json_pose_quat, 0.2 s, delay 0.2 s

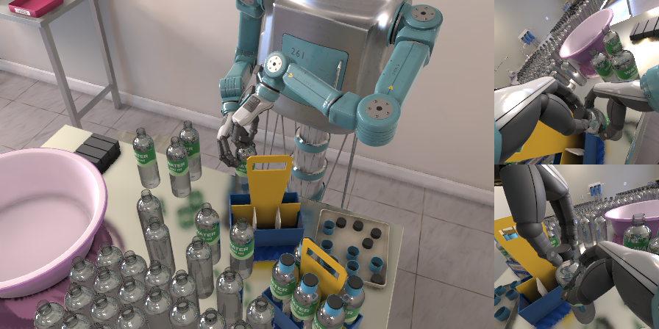R 364 -65 152, 22 79 -57, 96 -27 0, 51, tips 15 14 124, 21 79 125, 4 80 125. L 364 -66 220, 0 0 -100, -95 30 0, 24, tips 15 -25 125, 21 -65 125, 4 -64 126. Base. Camera 1123 385 1003, -61 -36 -71, -52 85 2
{"right": {"position": [0.364, -0.065, 0.152], "rotation": [0.280, -0.706, -0.537, -0.367], "gripper": 0.051, "thumb": [0.015, 0.014, 0.124], "index": [0.021, 0.079, 0.125], "middle": [0.004, 0.080, 0.125]}, "left": {"position": [0.364, -0.066, 0.220], "rotation": [0.000, 0.591, -0.807, -0.001], "gripper": 0.024, "thumb": [0.015, -0.025, 0.125], "index": [0.021, -0.065, 0.125], "middle": [0.004, -0.064, 0.126]}, "base": [0.000, 0.000, 0.000]}

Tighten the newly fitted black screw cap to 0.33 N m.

{"right": {"position": [0.364, -0.066, 0.152], "gripper": 0.036, "thumb": [0.016, 0.043, 0.118], "index": [0.021, 0.060, 0.122], "middle": [0.004, 0.071, 0.123]}, "left": {"position": [0.365, -0.066, 0.220], "rotation": [0.000, 0.490, -0.871, -0.001], "gripper": 0.006, "thumb": [0.017, -0.052, 0.116], "index": [0.021, -0.050, 0.120], "middle": [0.004, -0.056, 0.122]}}
